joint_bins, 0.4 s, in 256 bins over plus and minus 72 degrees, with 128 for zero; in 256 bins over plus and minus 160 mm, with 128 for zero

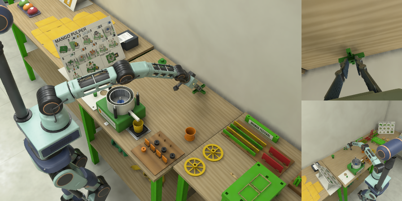R joints 19 76 14 45 0 22 157, 863 -164 851, 63 1 -77, -3 100 -1, 24. Torso joints 383. Base. Camera -288 -1111 2264, 44 53 -72, 77 -64 0

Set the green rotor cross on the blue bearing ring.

145 101 145 168 121 134 104 0 128 128 128 128
